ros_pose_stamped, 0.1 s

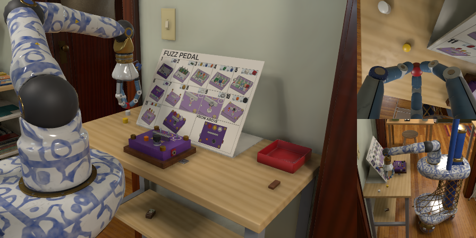R 505 259 87, 2 2 -100, -27 -96 -2, 15, tips 0 -15 146, 13 8 146, -14 8 146. Base. Camera -272 -591 432, 74 58 -34, 62 -78 0
pose: {position: {x: 0.5047, y: 0.2595, z: 0.0871}, orientation: {x: -0.990, y: 0.138, z: -0.007, w: 0.010}}
gripper: {position: 0.0148}
thumb: {thumb_x: 0.0000, thumb_y: -0.0149, thumb_z: 0.1458}
index: {index_x: 0.0132, index_y: 0.0075, index_z: 0.1464}
middle: {middle_x: -0.0138, middle_y: 0.0083, middle_z: 0.1459}
base: {forward: 0.0000, left: 0.0000, turn_left: 0.000}

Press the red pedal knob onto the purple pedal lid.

pose: {position: {x: 0.4870, y: 0.1933, z: 0.0939}, orientation: {x: -0.999, y: 0.047, z: -0.006, w: 0.004}}
gripper: {position: 0.0001}
thumb: {thumb_x: 0.0000, thumb_y: -0.0066, thumb_z: 0.1425}
index: {index_x: 0.0021, index_y: 0.0010, index_z: 0.1407}
middle: {middle_x: -0.0041, middle_y: 0.0028, middle_z: 0.1409}
base: {forward: 0.0000, left: -0.0001, turn_left: 0.000}
